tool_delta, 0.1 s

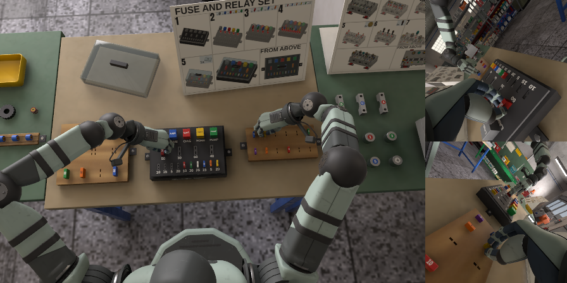R 161 1000 352, -7 100 -1, -100 -7 -6, 7, tips 13 29 105, 20 49 106, 5 49 105, -8 34 55. L -159 972 288, 5 100 0, -100 5 0, 7, tips 13 -29 104, 20 -49 104, 6 -48 105, -8 -37 47. Base. Camera 1897, -1 95 31, 100 1 0

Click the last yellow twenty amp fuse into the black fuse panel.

R500500500500500500493t500505500i500494500m500495500r500500500 L500500499500500500501t500500500i500499500m500499499r500500500 B500500500
